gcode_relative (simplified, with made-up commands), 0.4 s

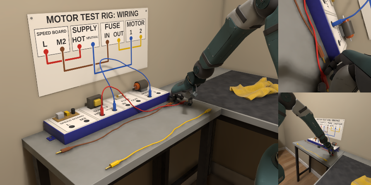R 507 -321 -2, -5 -39 -92, 99 -13 0, 12, tips 17 28 106, 17 66 107, 7 44 74. Base. Camera 142 715 459, 46 -82 -35, -87 -49 0

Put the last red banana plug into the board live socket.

G91 G1 X-0.1 Y0.5 Z-1.6 A0.0 B0.0 C0.0 S4.8
M100 (thumb) 0.3 4.5 0.0
M100 (index) 0.2 -4.8 0.4
